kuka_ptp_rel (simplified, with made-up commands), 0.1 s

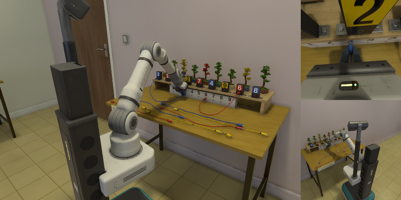R joints -22 40 88 -21 19 29, 743 247 35, 57 10 -82, 19 -98 1, 13. Torso joints 310. Base. Camera -370 -766 568, 57 74 -36, 78 -63 -4

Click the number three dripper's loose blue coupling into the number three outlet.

PTP_REL {A1 0.03, A2 0.33, A3 -0.42, A4 -0.49, A5 -0.12, A6 0.36}
GRIP(0.3)
